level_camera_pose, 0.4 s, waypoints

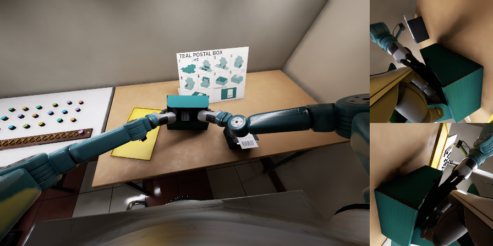R 96 473 430, 0 43 90, -100 -1 1, 0, tips 14 29 123, 20 40 122, 5 40 121. L -75 472 423, 2 38 93, -100 0 2, 8, tips 15 -25 123, 21 -47 124, 5 -48 123. Base. Head -6 54. Camera 1418, 0 81 59, 100 0 0
R524618358500543590400499501000t500500500i500500500m500500500 L481618356502538593400500502008t500500500i500500500m500500500 B500500500 E500500

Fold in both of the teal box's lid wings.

R524619358500544590400499501000t506534485i497480486m501490493 L476614346502538593400501502024t500499502i500482502m500484502
